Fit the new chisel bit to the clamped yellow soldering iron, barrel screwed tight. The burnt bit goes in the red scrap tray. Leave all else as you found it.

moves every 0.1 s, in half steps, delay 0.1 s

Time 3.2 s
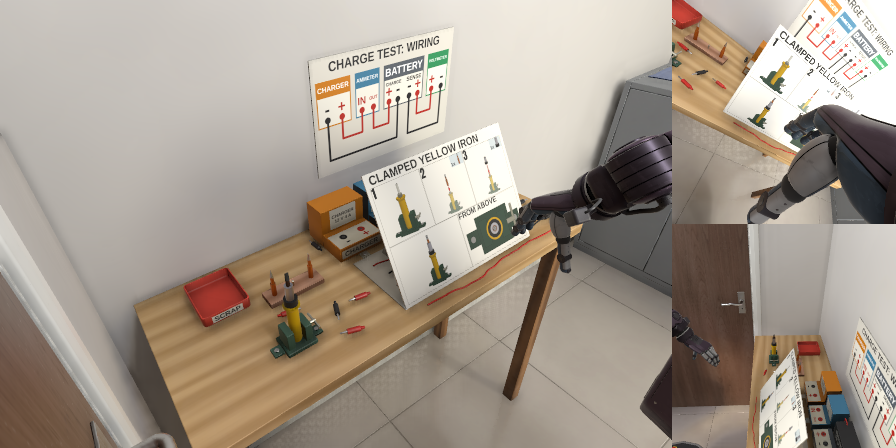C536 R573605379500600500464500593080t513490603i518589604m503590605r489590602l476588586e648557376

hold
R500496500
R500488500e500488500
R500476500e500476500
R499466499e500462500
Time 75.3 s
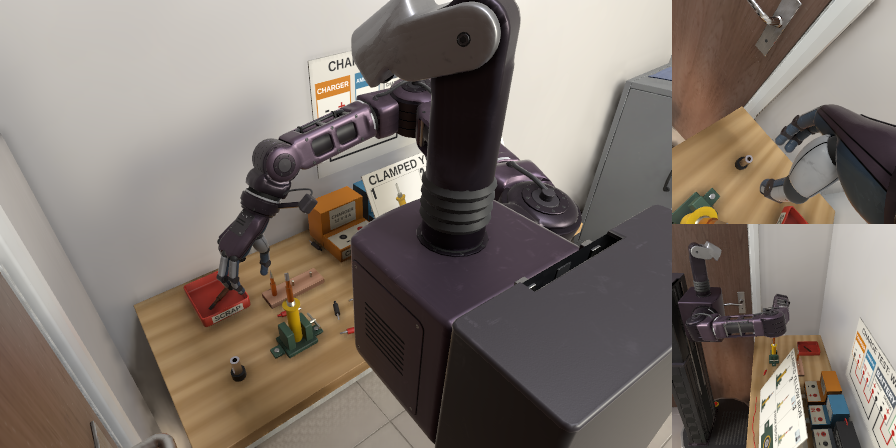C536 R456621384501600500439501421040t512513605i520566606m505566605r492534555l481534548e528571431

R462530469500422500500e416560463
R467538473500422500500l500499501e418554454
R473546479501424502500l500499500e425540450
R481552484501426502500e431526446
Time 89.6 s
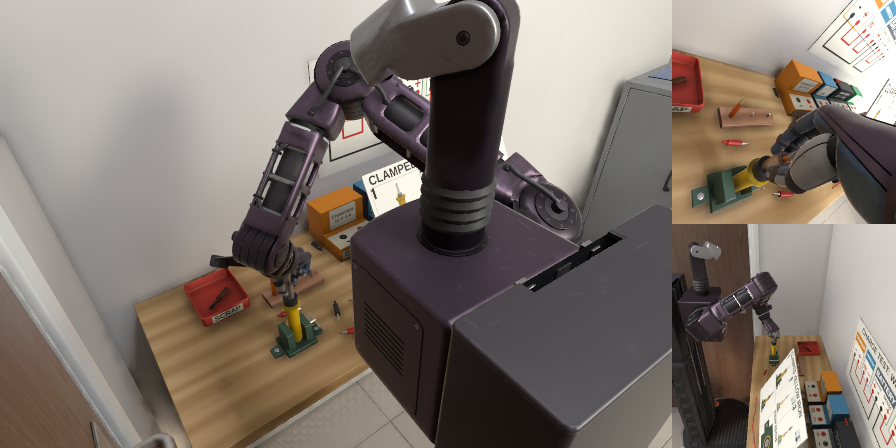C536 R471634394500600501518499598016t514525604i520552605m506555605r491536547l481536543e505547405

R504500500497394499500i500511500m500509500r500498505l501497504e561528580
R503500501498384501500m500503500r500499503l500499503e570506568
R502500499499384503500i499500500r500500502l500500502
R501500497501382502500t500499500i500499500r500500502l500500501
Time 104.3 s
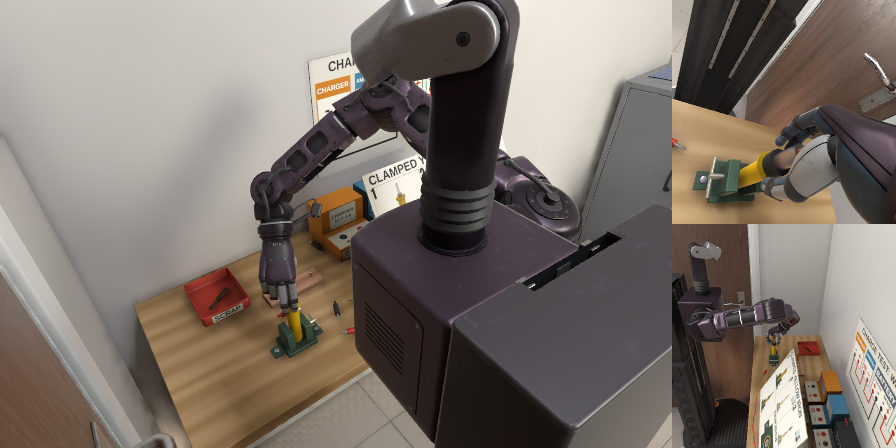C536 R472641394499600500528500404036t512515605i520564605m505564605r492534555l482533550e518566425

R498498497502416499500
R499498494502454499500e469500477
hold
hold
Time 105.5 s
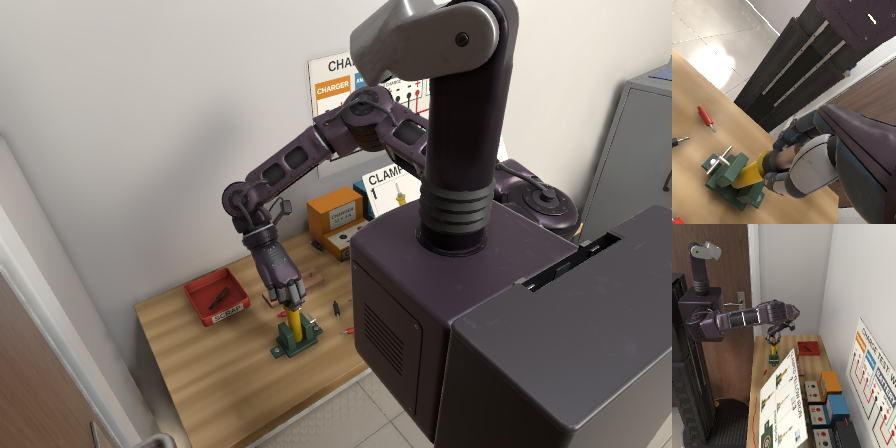C536 R472642394500600501545501411022t511521605i520556606m505555605r492534555l482533550e518568425

R502500499500620500500t506535483i497481493m499484492
R503498498498618501500t507532485i498482493m499485493r500500497
R502496496498618501500t508530486l500500498
R501498494500620500500t508528488i498483494m501486494r500500498
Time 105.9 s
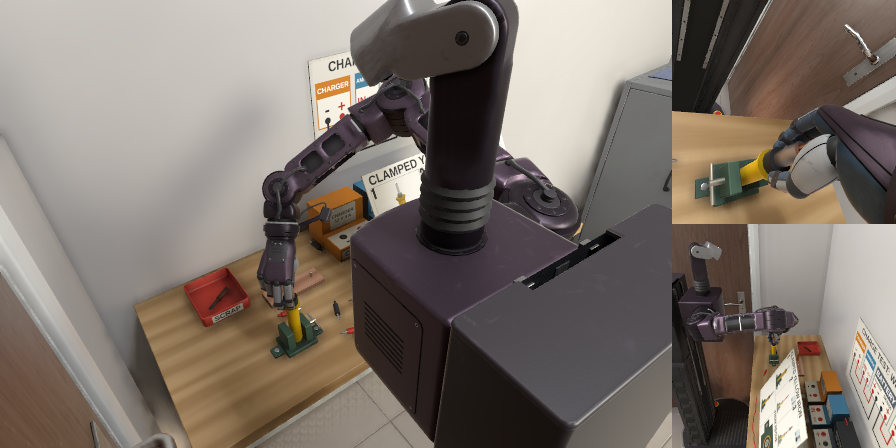C536 R472642394501600501475501403017t509525604i519555605m504554604r492534553l482533548e530564430

R500498493500618500500t508524491i498486496m501489496r500500498l500500498
R502496492500608500500t507521493i498488497m501491497r500500498l501501498
R500496493498596501500t508518495i498491498m500493498r500500498e450424430
R500498493500594500500t508512497i498494498m500496498r500500498l500500498e454456444
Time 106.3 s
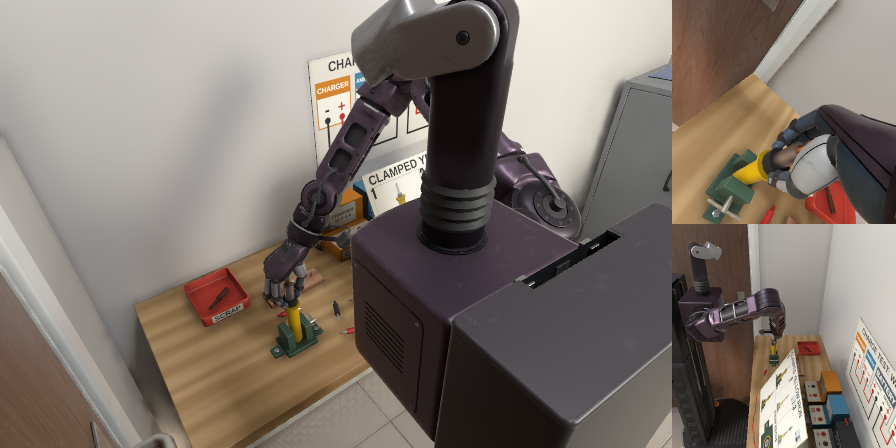C536 R472642394501600499409500459018t509523604i521554605m505553605r492534550l483534545e526543419

R500498496502604499500t508509498i499496499m500498499r500500498l500500498e459480460
R500498496502614499500t507508499i500498499m501500500r499501498e460504477
R500498496502618499500t506507499r499501499l500501500e465534500
R501500494502618499500t507510498i499496499m500499500r499502500e467562518
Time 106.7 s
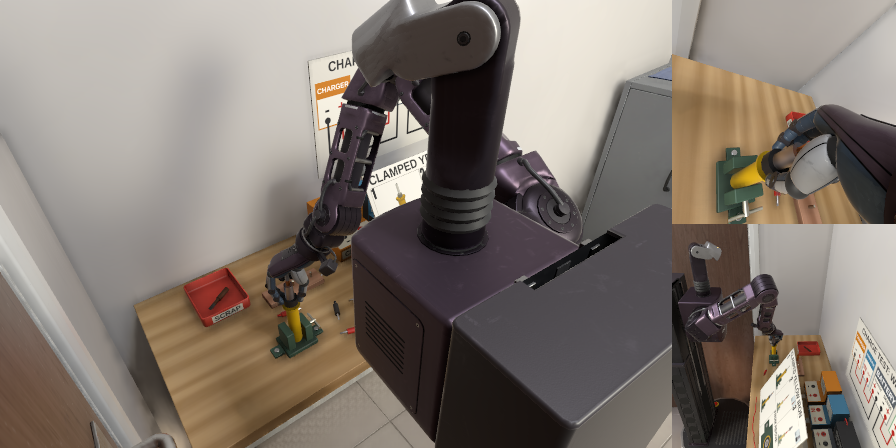C536 R471641395499600499402500522020t510521605i520554605m505553605r492534548l482534544e520541414

R501500494501620497500m500498499r500501500l500501500e463586523
R500500493501620497500t507512497i499495499m500497499r500501499e451578504
R499500494501618497500t505513496i499493498m500496498l500500499e435534463
R499500494501618497500t504514496e431490430
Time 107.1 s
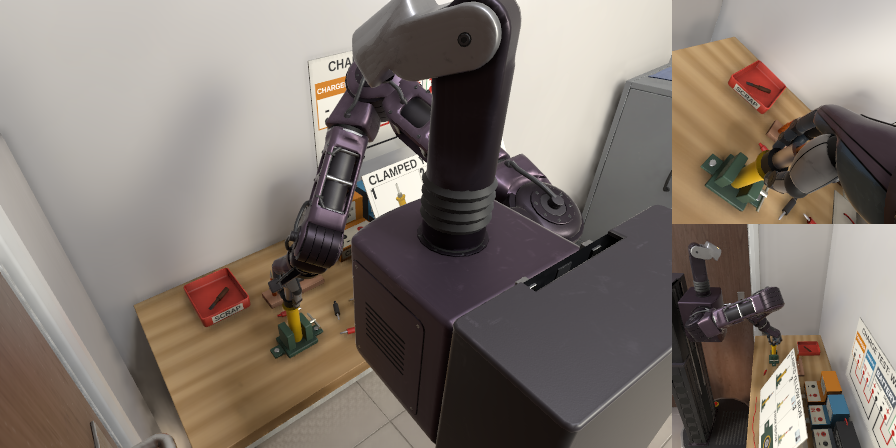C536 R472642395500600499451501587020t513522605i520555606m505554605r491536548l482535544e513555418

R497500495502618499500t504515496i499492497m500495498e439478425
R497500495502604499500t504517495i499491497e457486442
R495498496500560500500t504519495i499489497m500494498
Rt504520494m499493497
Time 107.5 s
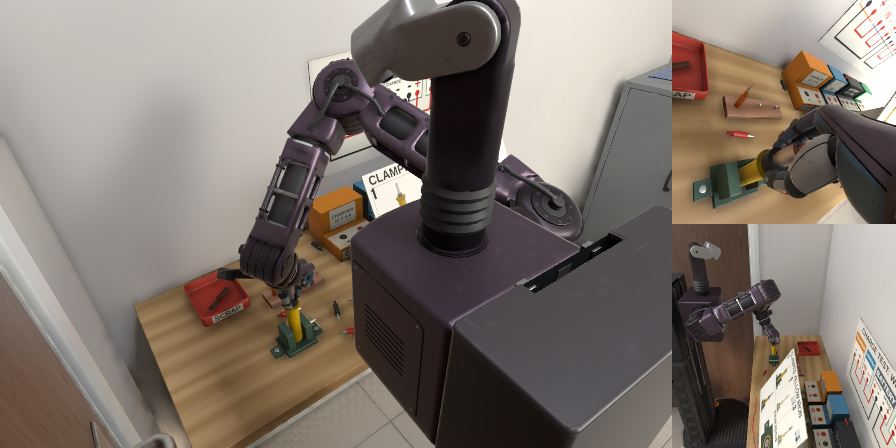C536 R472642394500600500528500596019t513523604i520555605m505553605r491536547l482535543e502553405

Rt505519494m499492497
Rt505517495m500493498
Rt504514496i498492497m500495498
R496500498500496500500t502506499i499496499m500498499
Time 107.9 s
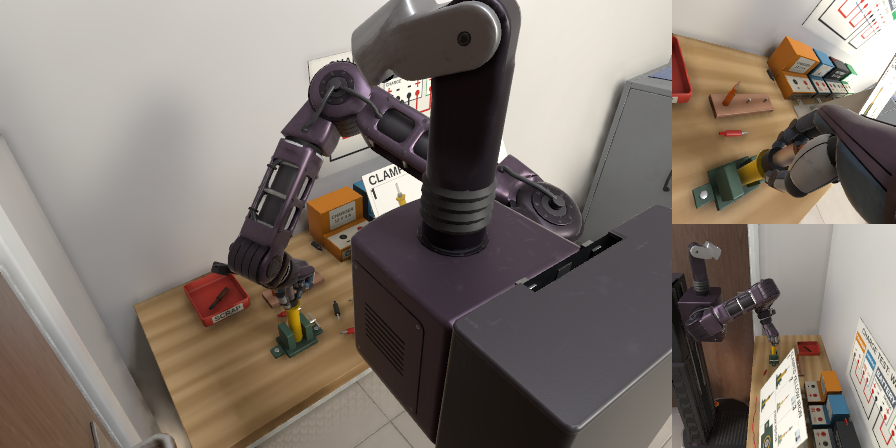C536 R472642394500600499536500593019t512523604i520555606m505553605r491536547l482535543e501553404

R496500498500486500500t500499500i500501500m500501500
R497500499500452500500t500497500i501503500m500503500e514502519
R497500499500414500500t500496500i500504500m500505500e533510546
R499500498498390501500t500492500i500508500m500509500r500500501l500500502e550520566
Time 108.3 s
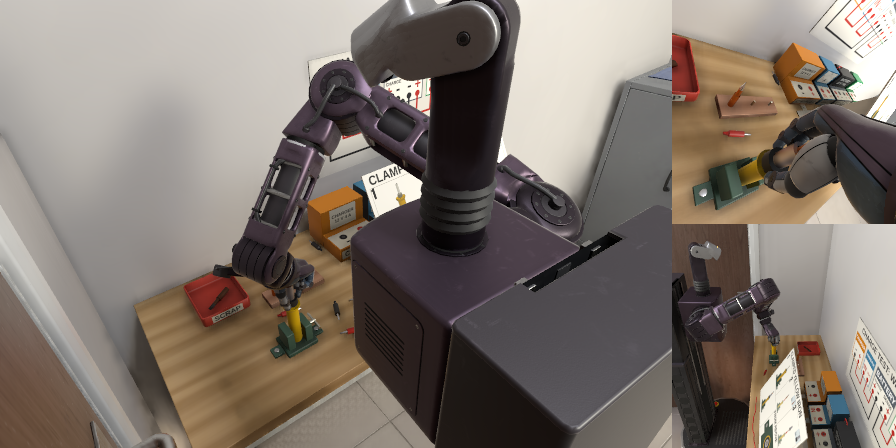C536 R472642394501600500515500599024t512521605i521558606m505556605r491536547l482535543e504554408

R499500498498384501500t500494500i500506500m500508500r500498505l500499503e564522573
R499500498499382503500t500497500i500503500m500505500r500499504l501498505e569498559
R501500497501382502500m500501500
R501498497500380500500r500500502l500500502e579476541
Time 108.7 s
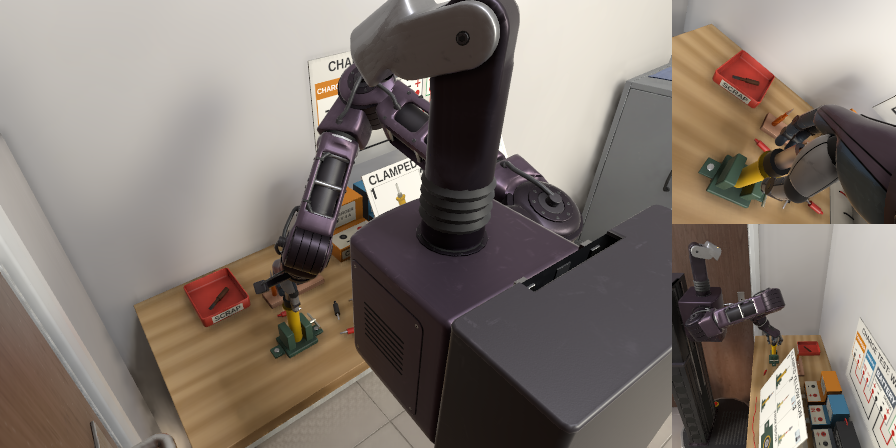C536 R472642394500600499439500579037t512515605i520564606m505564605r492534551l482533547e517554420

R501498497500380500500l500500501
R501500497500382500500r500500502l500500502e570476525
R500500500500382500500
R499498498500384500500r500500502
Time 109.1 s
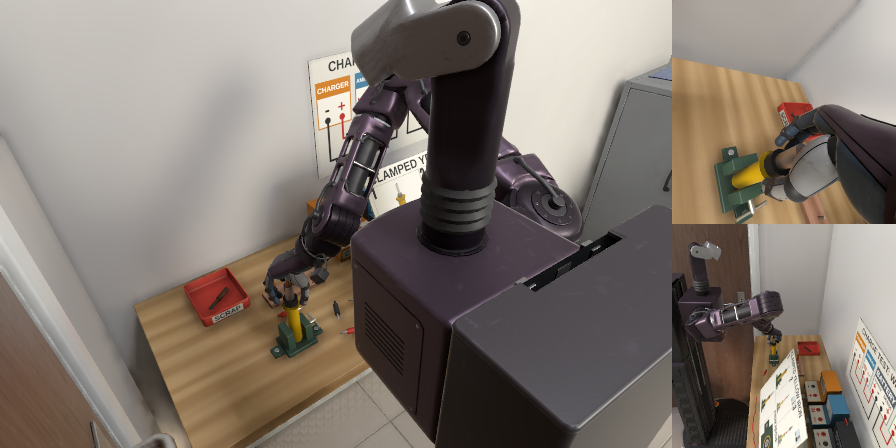C536 R472642394501600500400500508036t512515605i520564606m505564605r492534553l482533549e530550425

R497498499498382501500
R497498499497382499500
R499498498499382498500e465510489
R499498498500382500500e472540508
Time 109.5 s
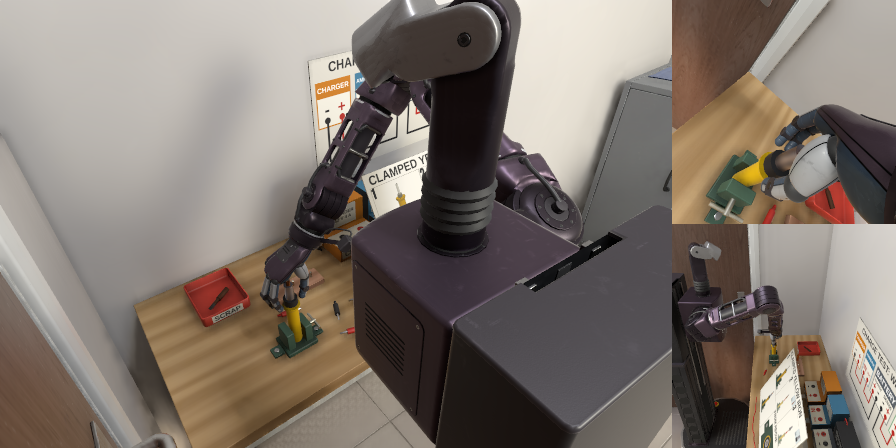C536 R472641394500600500427500432036t512515605i520564606m505564605r492534555l482533550e526547422

R503502501502382499500e476570522
R501502502502384499500e473584521
R499500503502384499500e465590512
R498500501502384499500
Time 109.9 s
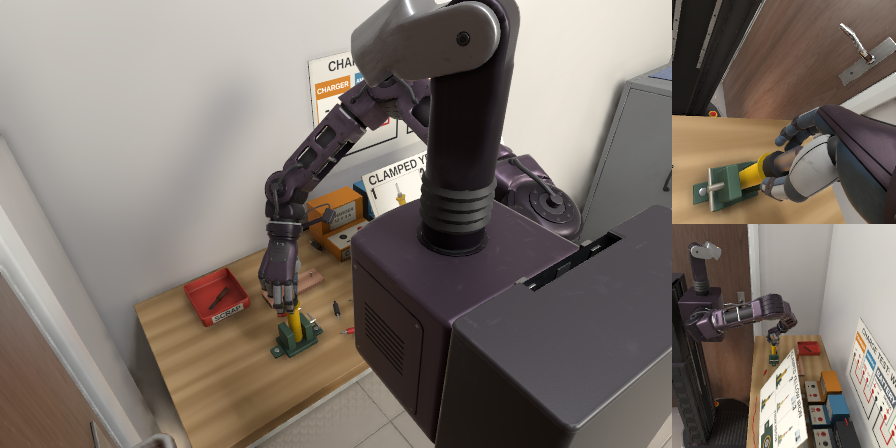C536 R472642394499600500501500400036t512515605i520564606m505564605r492534555l482533550e521562426

R499500498502386499500
R497498495502420499500
R497498495500464500500
hold
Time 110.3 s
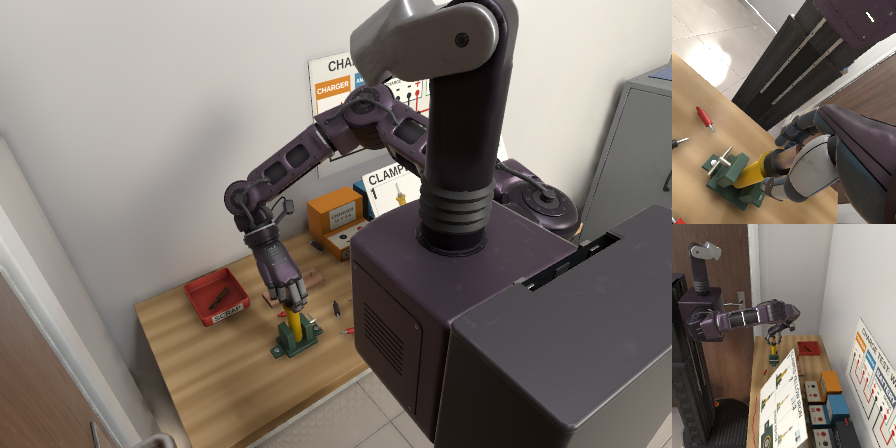C536 R472641394500600501562501422036t512515605i520564606m505564605r492534555l482533550e512567421

R501500497
hold
Rt500506500i500494500m500491500
R501500497500504500500m500490500
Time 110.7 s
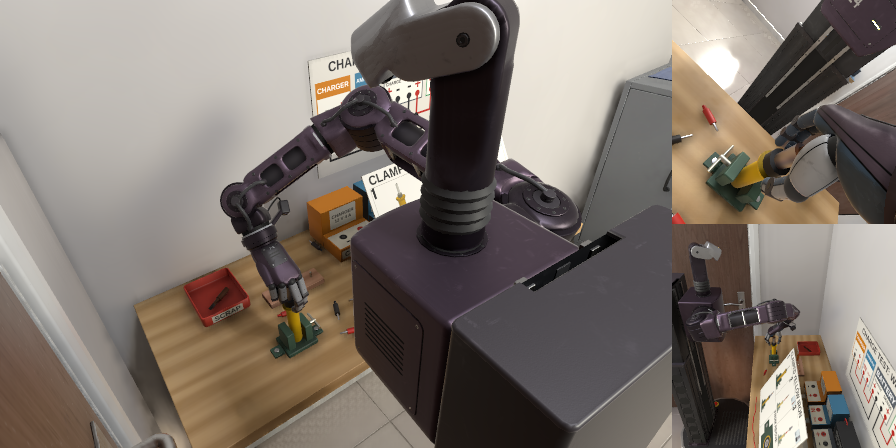C536 R472642394499600500563501422036t512515605i520564606m505564605r492534555l482533550e512567421

R501500497500508500500i500494500m500495500
R501500497500514500500t500505500i500494500m500496500
R499498498500530500500t501504499i499497499m500498499
R501500497502568499500t502517495i499492497m500492497r500500499l500500499e545500531
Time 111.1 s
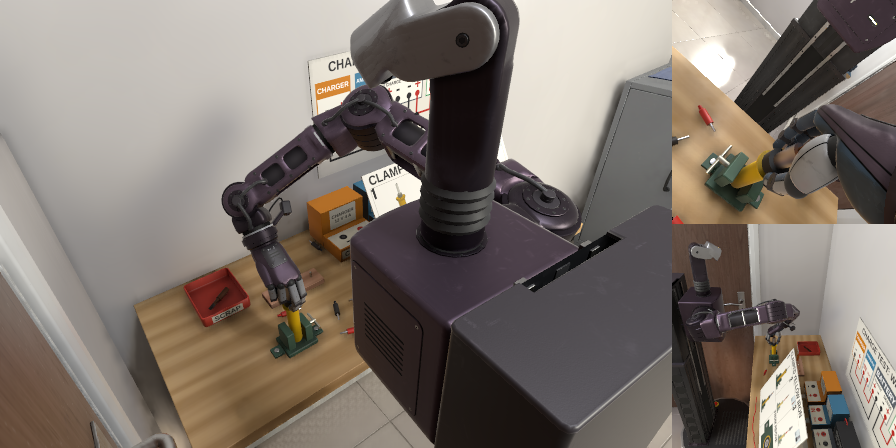C536 R472642394499600500557500418023t512521605i521556606m505556606r492534555l482533550e514567422

R502500499502600499500t503527489i498487495m500487494r500500498l501500498e578512551
R502500499500614500500t504529487i498486495m500487494e591510552
R503498498498618501500t506531486i497485495m499487494r500500498l501501498
R502498496498616501500t507531486i497484494m499485493r500500498l501500498
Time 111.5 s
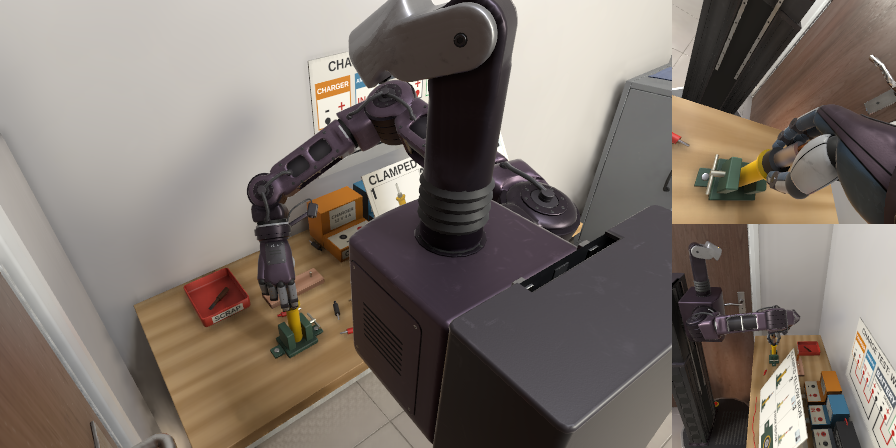C536 R472642394500600501492501400018t510524604i520555605m505554604r492534553l482533548e529567431

R501498494500616500500t508529488i498485495m499486494r500500498
R500498493500616500500t508526490i498487496m500488495r500500498l500500498
R500498493498610501500t507523492i498489497m500490496r500500498l500500498
R500496493498598501500t507520493i498492497m501493497r500500498e446406423
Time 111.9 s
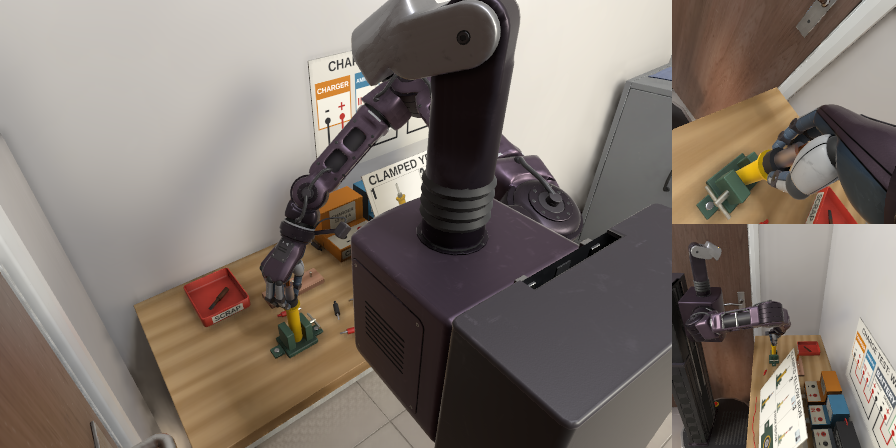C536 R472642394501600500422501437018t510523604i520554605m504553604r492534551l483533546e530548425

R500496493500588500500t507517495i499493498m501495498r500500498l500500498e451440436
R500498496502590499500t507515496i500495499r500501498e458466451
R500498496502600499500t508514496i500496499m500496498l500501499e460488466
R500498496502612499500e462512484
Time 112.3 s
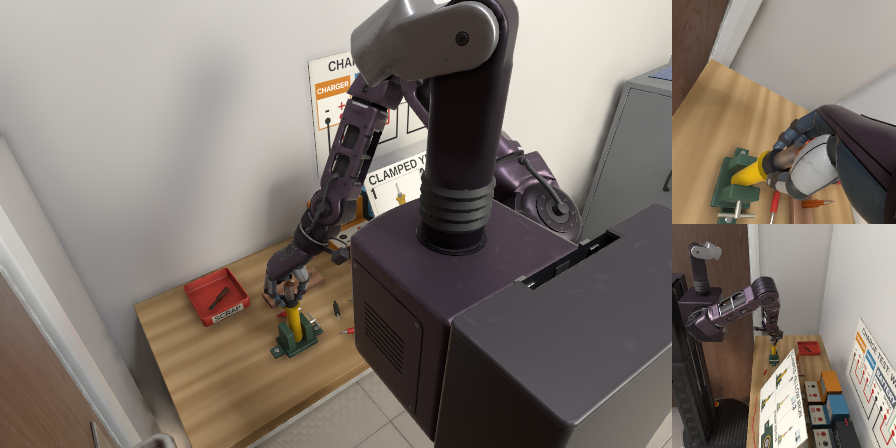C536 R472642394500600499401500488019t510522604i519554605m505553605r492534548l482533544e523541416

R499498494502616499500t507515495i499495498r500501499e466542507
R499500494502618499500t506519494i499492498m500494498l500501499e467570523
R499500494501616497500t506522493i499491497m500492497e466594528
R499498494501614497500t506525491i498488496m500490496e451570497
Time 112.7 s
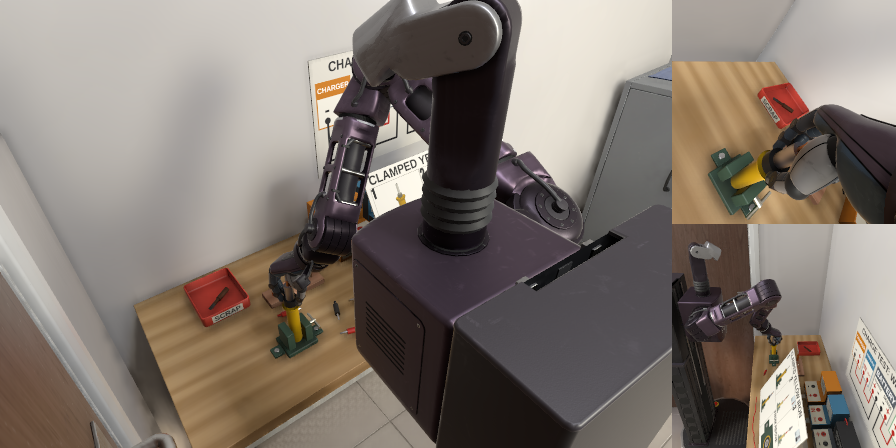C536 R472642394499600499430500571019t512523604i520555605m505553605r492536547l482535543e515553418

R499498494499616498500e436516453
R497498495502618499500t506523491i498489496m500491496e433480426
R497498495502618499500t505522492m500492496e442478425
R497498495500598500500e462488446
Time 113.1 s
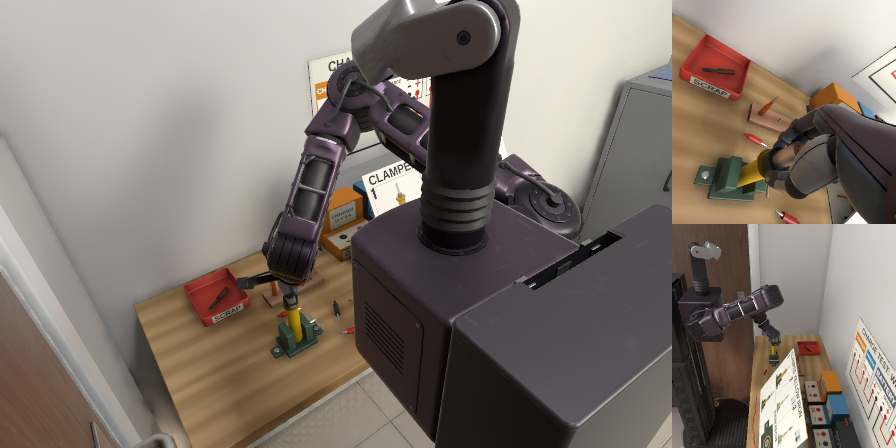C536 R472642394500600499493501600018t512523604i519555605m505553604r492536547l482535543e506554411

R495498496500554500500t505520493i499489497
R496498498
Rt505521492i499488496m500490496
hold
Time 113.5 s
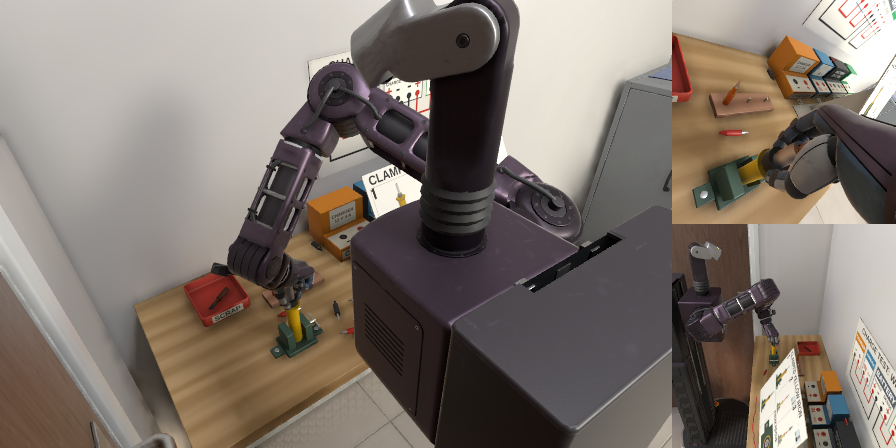C536 R472642394500600500537500593018t512524604i520556605m505554604r492536547l482535543e501553404

Rt504517495i498491497m500493497
R496498498501494502500t501507498i499497499m500497499
R496498498501484502500t500499500i500501500m500501500
R497498499500450500500t500497500i500503500m500503500e516502523
R497498499497414499500t500495500i500504500m500505500e534512547
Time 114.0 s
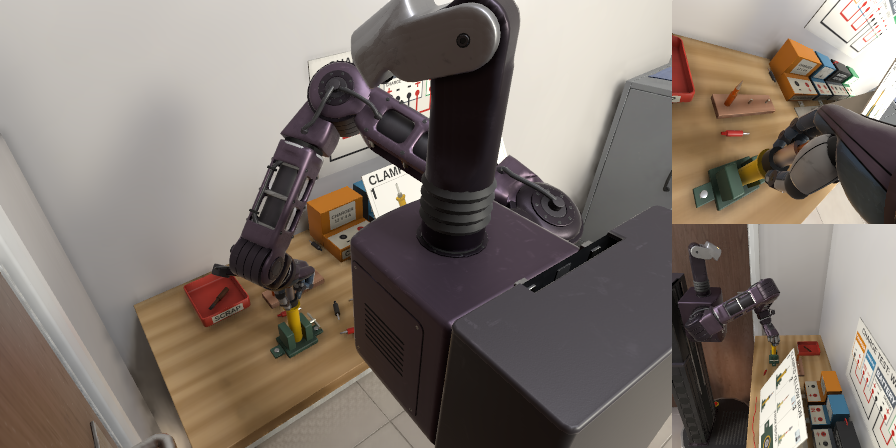C536 R472642394500600500529500596022t512522604i520557605m505555605r492536547l482535543e502553405

R497500499498394501500t500492500i500507500m500508500r500498502l500498502e550518566
R499500498498388501500t500494500i500505500m500508500r500498505l500498504e562528574
R501500497501388502500m500504500r500498505l500499503e567508562
R501500497500388500500r500500503l500501504
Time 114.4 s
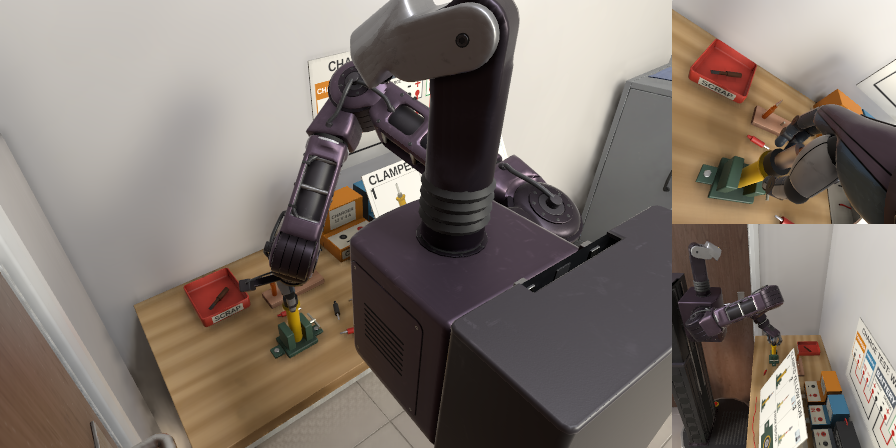C536 R472642394500600499467501594035t512516604i520563605m505563605r492534549l482533544e510556415

R501500497500388500500r500500502l501500504
R501500497500388500500r500500502
R501500497498386501500l500500501e574482529
R500500500498388501500r500500502l500500501
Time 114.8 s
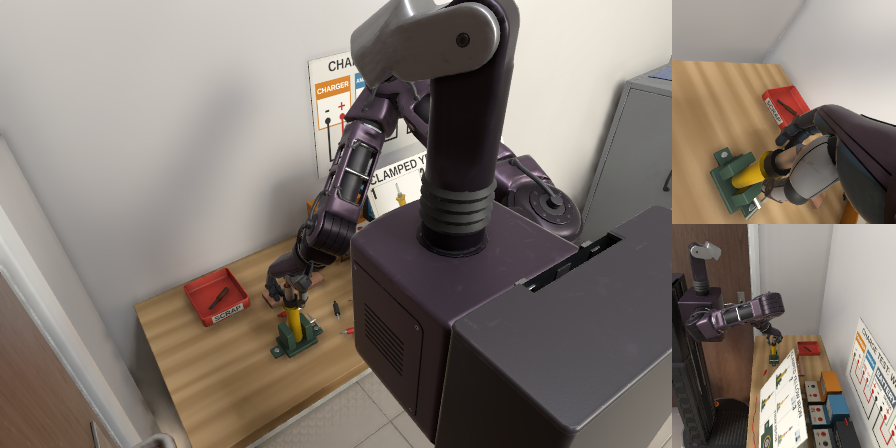C536 R472642394501600500409501542037t512514604i520564605m505564605r492534553l482533549e525554425

R500498500500388500500
R499498498500388500500
R497498499500388500500
R497498499497390499500e458488474
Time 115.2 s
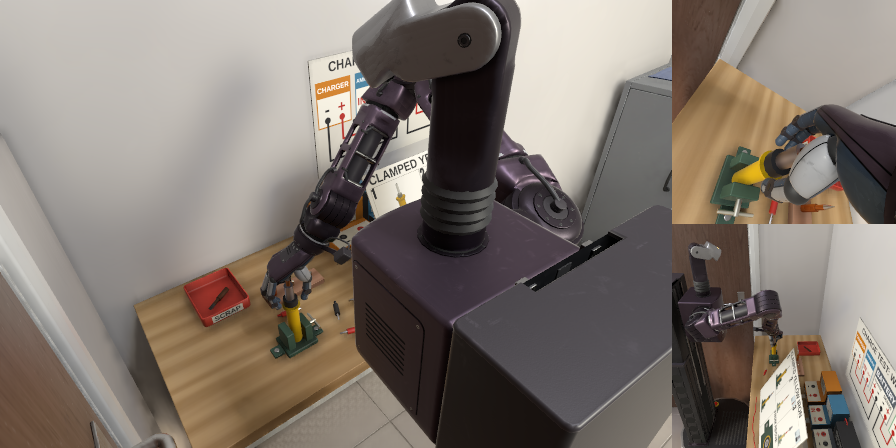C536 R472642394500600501406500465037t512514604i520564605m505564605r492533555l482533550e531548424

R499498498497390499500e463518493
R502502499499388498500e471548511
R500502500502388499500e477568519
R500500500502388499500e474580518
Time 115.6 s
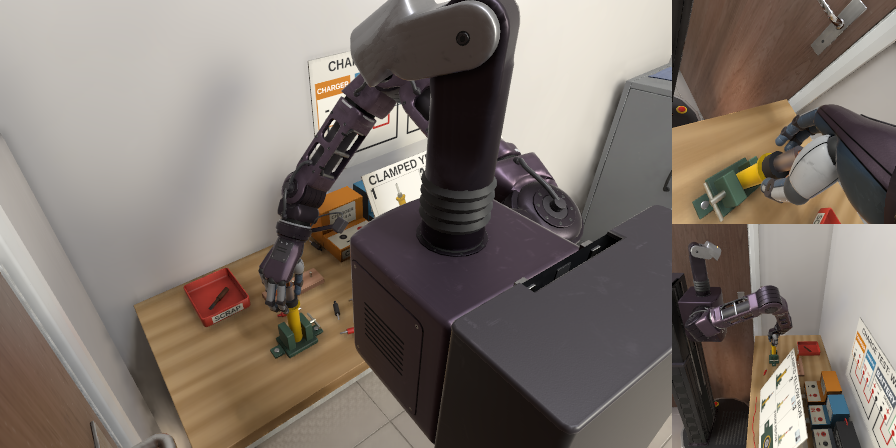C536 R472642393499600499459499409037t512514604i520564605m505564605r492534555l482533550e524550423

R500500500502390499500e468588513
R499500498502394499500e458576497
R499500498502430499500
R498498497500470500500
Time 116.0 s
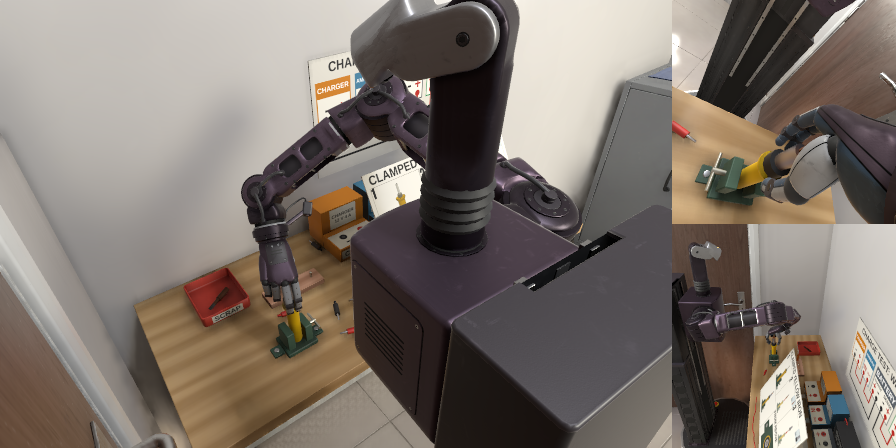C536 R472642394500600500542500409037t512514604i520564605m505564605r492534555l482533550e516568424

R500498496500494500500
hold
hold
R498500497500502500500t500510500i500490500m500490500
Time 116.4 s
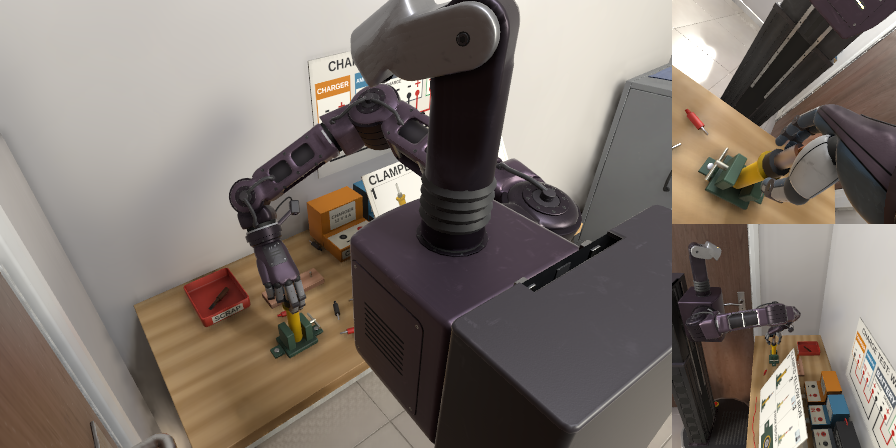C536 R472642394500600500547500412037t512514604i520564605m505564605r492534555l482533550e516568424

R498500497500506500500t501505500i499498500m500498500
R501500497500512500500t502520495i499491498m500491497r500501498l500500498
R502500499500524500500t500503500i500495500m500496500r500500501l500499500
R501500497500554500500t500496501i500497501m500497501r500500501e541498524
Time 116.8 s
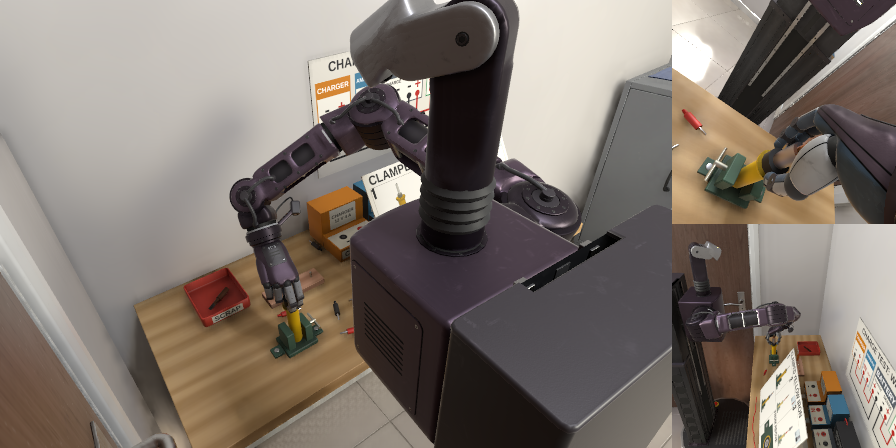C536 R472642394500600500542500409022t512523603i519557604m505557604r492534554l482533549e517568425

R502500496502588499500t501505499i500499500m500499500l500500501e569506540
R503500498500608500500t504525492i498491497m500491496r500500498l500501498
R502498499498612501500t507540480i498484493m499484492l501500498
R500498496500612500500t507540478i498482493m499482491r500500497l501500498
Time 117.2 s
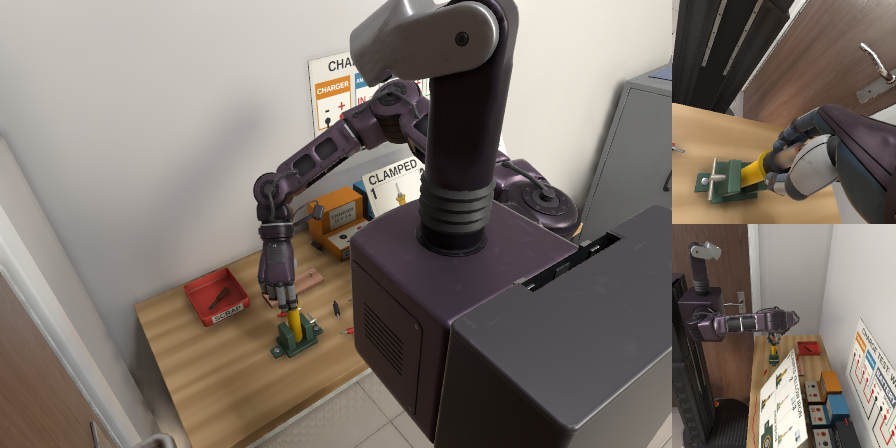C536 R472642394501600501492501400021t511522604i520556605m505556604r492534555l482533550e527568430

R499498494500612500500t507540477i497479492m499479490r500500498l501500498
R498496492498610501500t506538479i497481493r500500498
R498496492498608501500t506536481i498482493m499481491r500500498l500500498
R497496495500598500500t507533484i499486495m496485493r500500498l500500498e445416426
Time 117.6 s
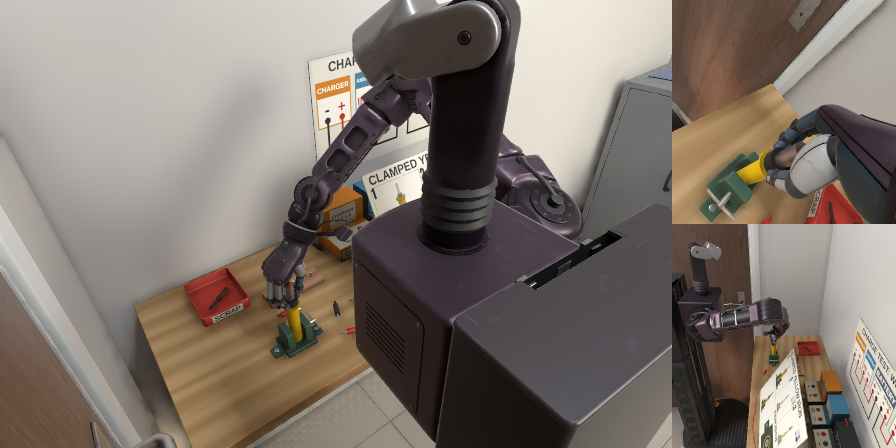C536 R472642394501600500424500435019t511523604i519554605m509555604r492534552l483533547e532552427

R498496497503584501500t508527489i498491497m495488495r499500498e455450443
R499498498503580501500t509520494i498497499m497491497r499500498l500500498e465478463
R497498499503588501500t508515496i498498499m498494498r500500498l500501498e469496477
R496498498502602499500t506512497i499498499m500495499r500501498e471520494
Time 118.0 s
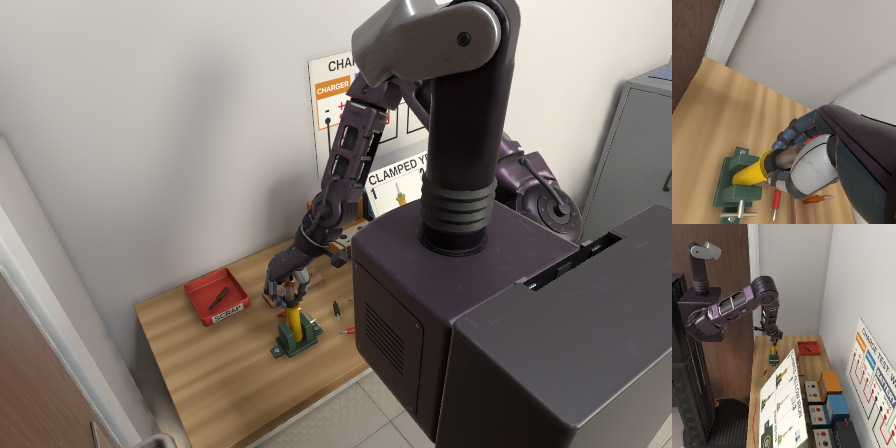C536 R472642394500600499400500492019t511523604i520554605m505556605r492533550l482533545e523541416

R498498497502610499500e472546512
R498498497502610499500t503517495i499495499m500494498l500501499e469570522
R498500497499610498500t504524492i499491498m500490496r500501499e462576514
R498500497499610498500t503527490i498489497m499488495e453564496
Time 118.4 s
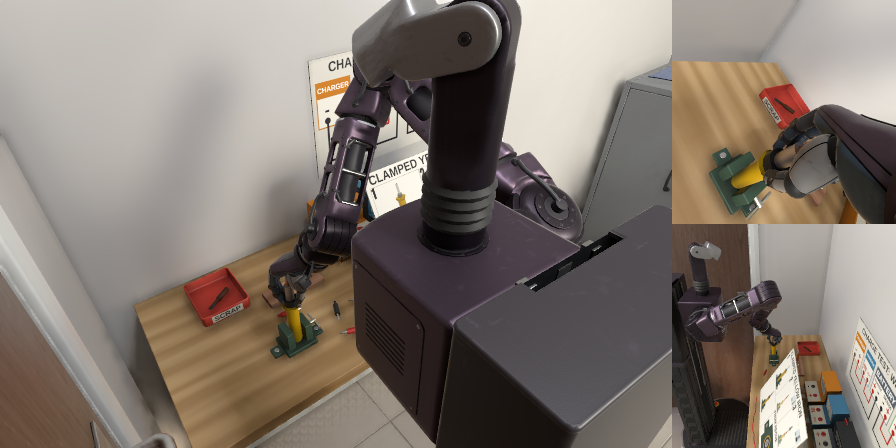C536 R472642394500600500421500562020t514522604i520555605m505555605r492534548l482534543e517549417

R498500497501612497500t503526490r500501499e438524461
R498500497502612499500i498488496m499488495r500501500e434490435
R498498497502612499500t502524491i499489497e443478430
R501498497500604500500m501489496e459484441
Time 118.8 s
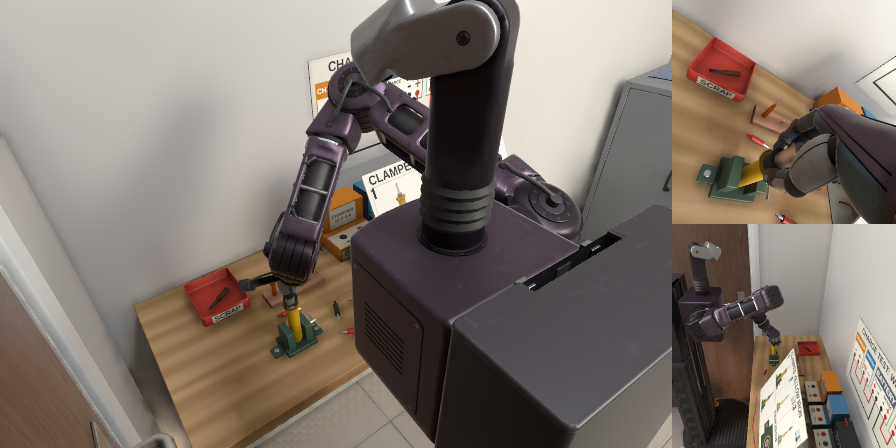C536 R472642394500600499497501600019t514524604i519555605m504555605r492535547l482535543e504554408

R501498497500568500500t501522492i499490497m501490496
R499498498500528500500t501520493i499491497
Rt500516495i499493498m500493497
Rt500512497i499495499m500494498r499501499
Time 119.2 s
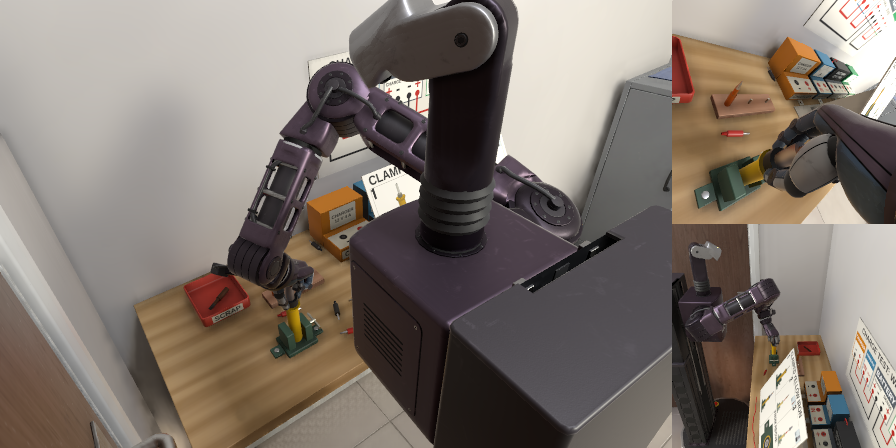C536 R472642394500600500536500593019t514524604i520555605m505556605r492536547l482535543e501553404

hold
Rt501512497
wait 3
R500498500500494500500t500506499i499497499m500497499
R500498500500482500500t499500500i500499500m500499500
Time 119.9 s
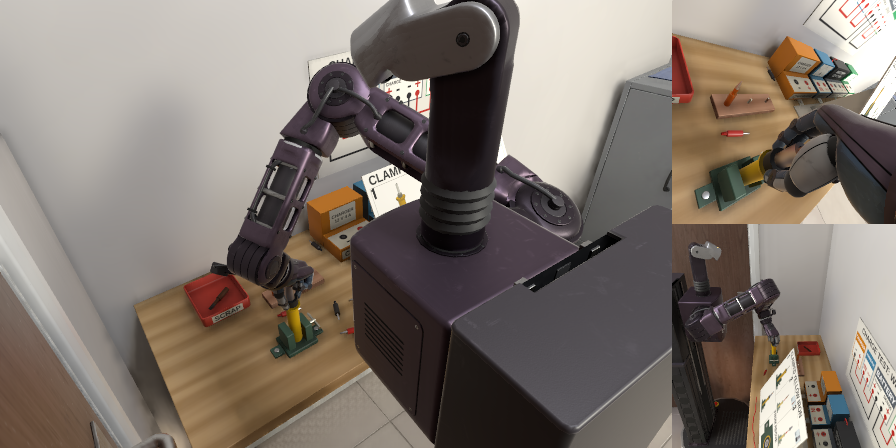C536 R472642394500600499535501594021t513523605i520556605m506556606r491536547l482535543e501553404

R500500500500446500500t500498500i500502500m500502500e517502525
R500500500500410500500t500496500i500505500m500505500e535512549
R502500499500392500500t500493500i500509500m500509500r500500501l500500501e551524567
R502500499500386500500t499493500i500507500r501497503l500499504e564524573
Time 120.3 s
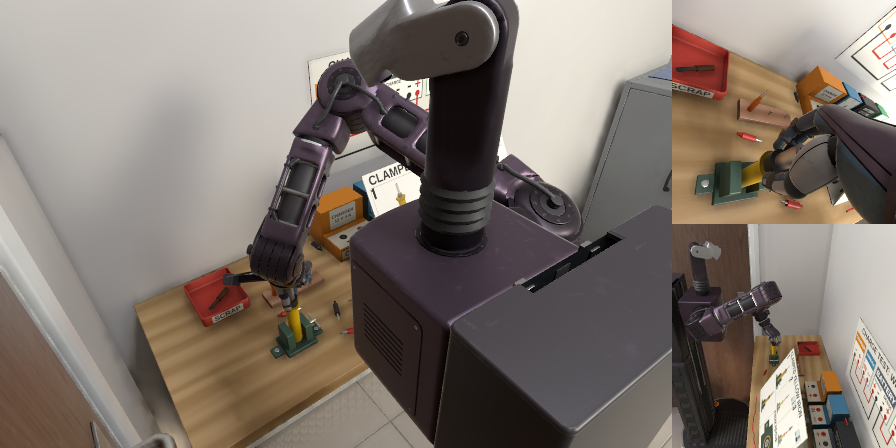C536 R472642394501600499482501598030t513518605i520560606m506561606r491536547l482535543e507555412

R501500497500388500500t499496500i500503500m500503500r500499504
R501500497498386501500t499499500r500498506
R501500497498386501500l501498503
R502500499498386501500r500499504l501499503
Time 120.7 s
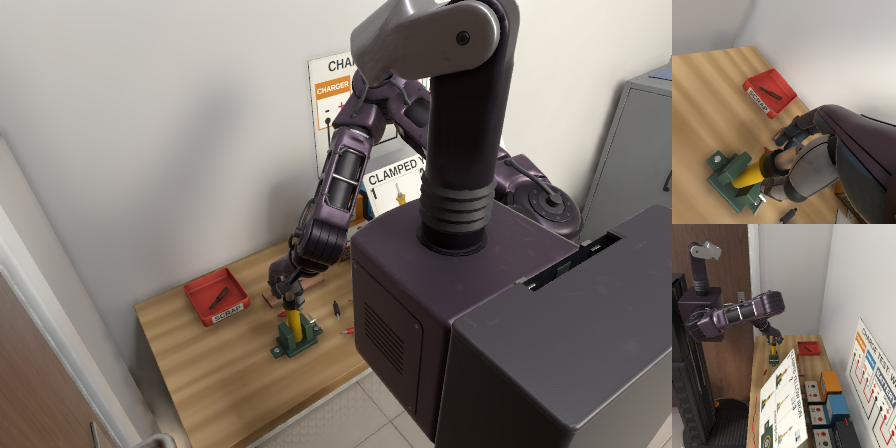C536 R472642394501600499417501556037t512514605i520564606m506564606r491534553l482533547e522555424

R502500499501386502500e569476524
R499500498500386500500
R499498498500386500500r500500501l500500501
R497498499498386501500
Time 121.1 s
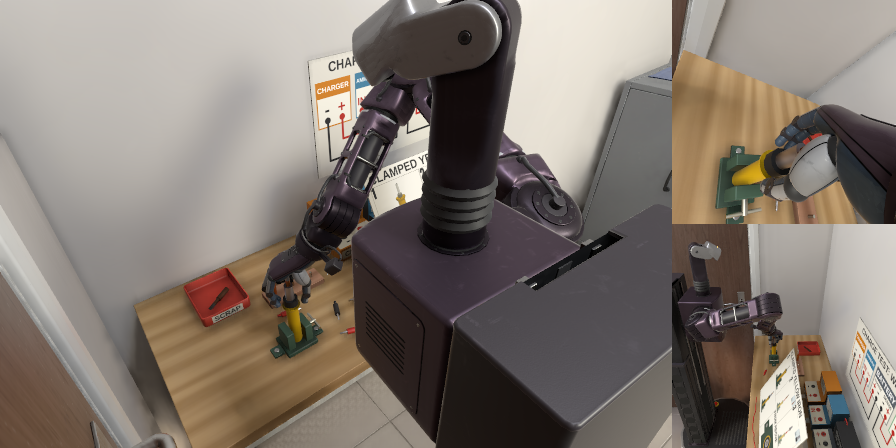C536 R472642394501600501402501480037t512514605i520564606m506564606r491534555l482533549e531549426

R498498501498386501500
R497498499499386498500e460494477
R499498498499386498500e465526496
R502502499501386497500e473556514
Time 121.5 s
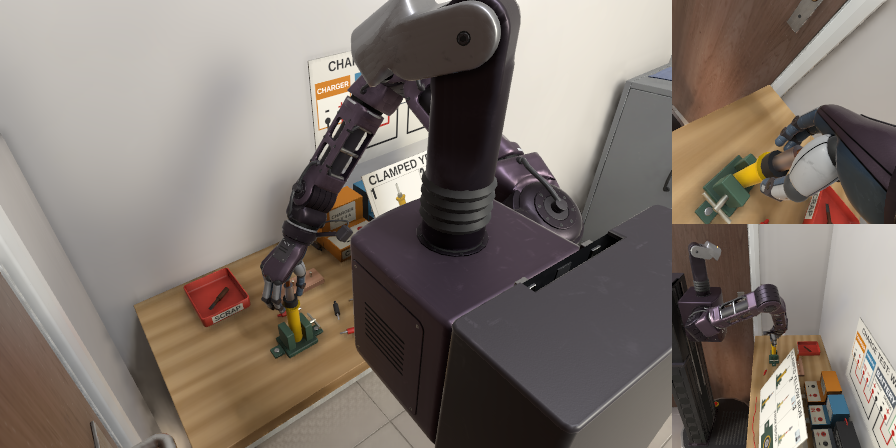C536 R472642394500600500447500415037t512514605i520564606m506564606r492533555l482532550e525549422

R502502499500388500500e475574520
R501502502502388499500e471588518
R500500500502388499500e461586505
R497500499502388499500
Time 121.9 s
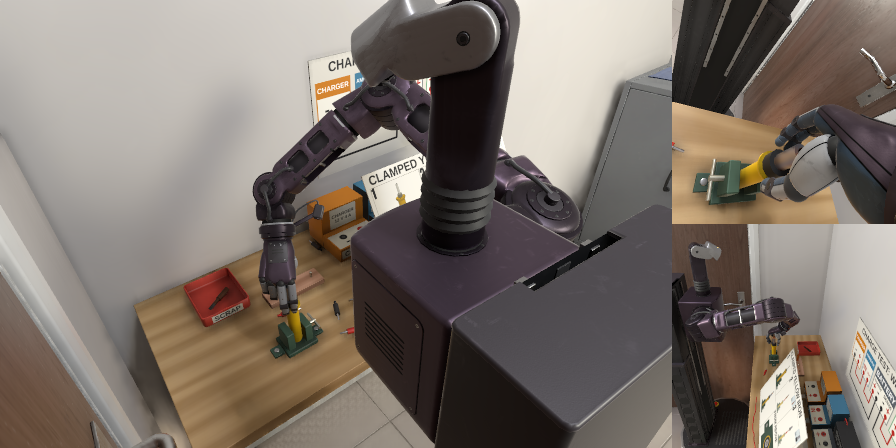C536 R472642394500600500514500401037t512514605i520564606m506564606r492533556l482532550e521560425

R498500497502388499500
R499498494500394500500e423476432
R500498496500432500500e442460440
R500498496502472499500
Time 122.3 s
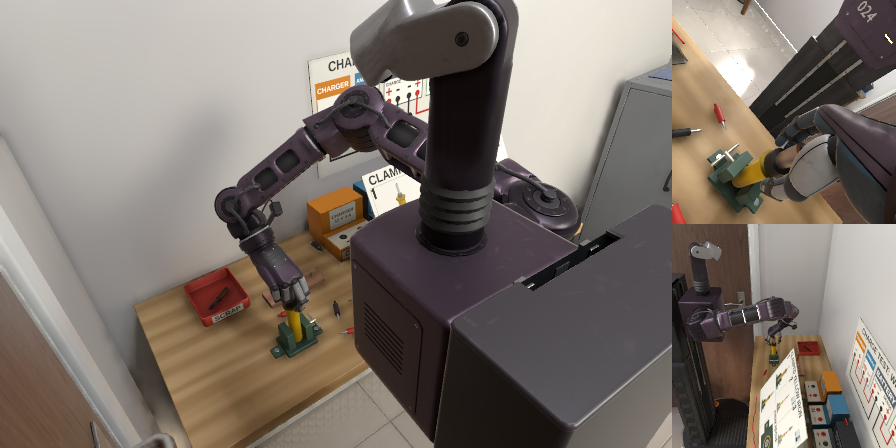C536 R472642394499600500580500439037t512514605i520564606m506564606r492533556l482532550e506564415

hold
hold
hold
hold
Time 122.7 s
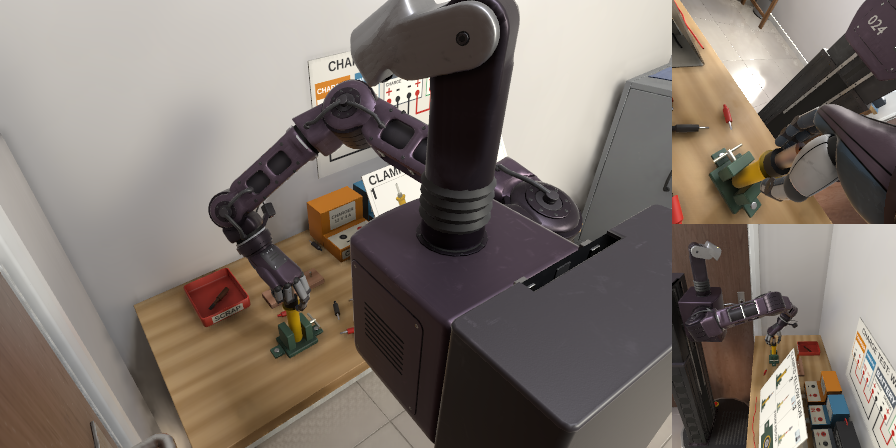C536 R472642394500600500581500441037t512514605i520564606m506564606r492533556l482532550e505563414

hold
R500500496
hold
hold
R501498497
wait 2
R502500499500502500500t500513500i500487500m500487500
